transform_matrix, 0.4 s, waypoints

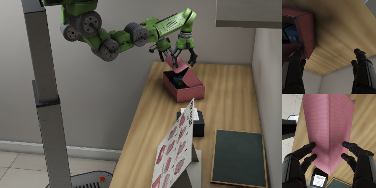R 607 -37 1048, -6 0 -100, 100 -2 -6, 69, tips 18 -43 147, 18 43 146, -18 43 146, -18 -43 147. L 626 196 962, 40 -10 -91, -10 98 -15, 126, tips 18 75 147, 18 -74 147, -18 -74 146, -18 74 147. Base. Camera -163 -1822 1931, 25 84 -48, 95 -30 -3
right matrix: 0.023 0.998 -0.064 0.607 1.000 -0.023 0.002 -0.037 0.001 -0.064 -0.998 1.048; gripper: 0.069; thumb: 0.018 -0.043 0.147; index: 0.018 0.043 0.146; middle: -0.018 0.043 0.146; ring: -0.018 -0.043 0.147
left matrix: -0.913 -0.103 0.396 0.626 -0.154 0.983 -0.098 0.196 -0.379 -0.150 -0.913 0.962; gripper: 0.126; thumb: 0.018 0.075 0.147; index: 0.018 -0.074 0.147; middle: -0.018 -0.074 0.146; ring: -0.018 0.074 0.147
base: 0.000 0.000 0.000

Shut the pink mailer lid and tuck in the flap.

right matrix: 0.022 0.998 -0.056 0.608 1.000 -0.022 0.002 -0.038 0.000 -0.056 -0.998 1.047; gripper: 0.070; thumb: 0.018 -0.043 0.146; ring: -0.018 -0.039 0.147
left matrix: -0.910 -0.100 0.402 0.627 -0.150 0.984 -0.094 0.193 -0.386 -0.146 -0.911 0.956; middle: -0.018 -0.074 0.147
